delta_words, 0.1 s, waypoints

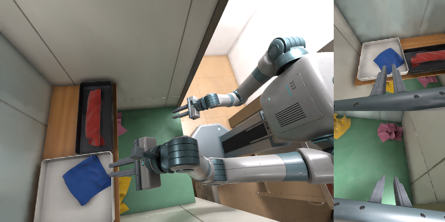R 157 939 391, -66 75 -4, -5 0 100, 26. L -101 559 36, -71 70 -9, -14 -1 99, 16. Base. Camera 1850, 11 91 40, 99 -12 0

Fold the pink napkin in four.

R right 0 tipaway 0 L right 30 down 20 away 10 tipright 1 open 4 B499501500
